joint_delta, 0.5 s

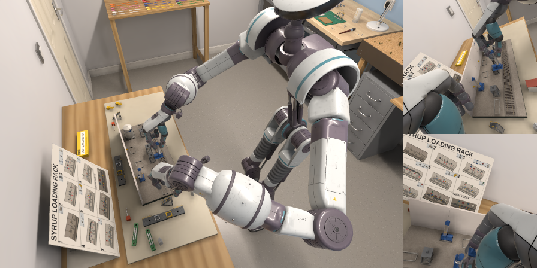R joints 55 26 -49 120 24 -99 72, 634 1 1037, 1 22 -97, 98 -19 -4, 0, tips 21 43 153, 24 71 155, 9 55 79. L joints 56 57 -36 109 82 -73 -17, 641 259 1082, 0 0 -100, -57 82 0, 51, tips 22 -22 153, 30 -93 155, 6 -93 155. Torso joints 543. Base. Camera 686 809 1958, -21 -64 -74, -95 31 -1

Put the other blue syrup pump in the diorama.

R513455519441395341726500t501507498i501493498m500500500 L502500501501500499501500t500500500m500500500 B500500500
